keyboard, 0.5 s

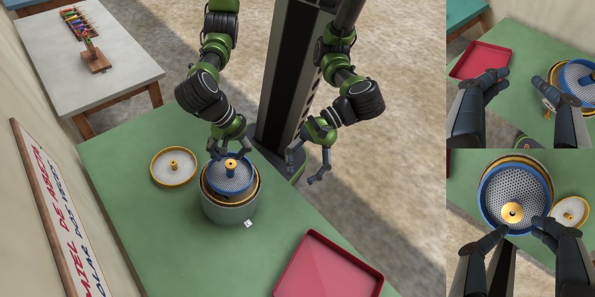R 16 607 424, 0 100 -1, -99 0 11, 36, tips 0 -28 145, 12 25 147, -12 25 147. L 204 585 349, -34 64 -68, -89 0 45, 36, tips 0 27 146, 12 -26 147, -12 -26 147. Base. Camera 840, 0 81 59, 100 0 0

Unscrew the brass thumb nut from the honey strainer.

R> a7 f1 s33 x1 L> f1 s1
